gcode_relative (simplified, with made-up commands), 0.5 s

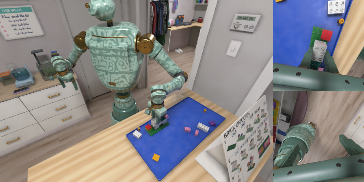R 241 -336 148, -3 0 -100, 0 -100 0, 110. L 318 360 89, 1 0 -100, -60 -80 -1, 30. Base. Camera 826 426 686, -76 -27 -60, -32 95 -3

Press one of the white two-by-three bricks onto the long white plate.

T2 G91 G1 X0.0 Y-0.5 Z-7.1 A0.0 B-0.1 C-0.5 S20.4
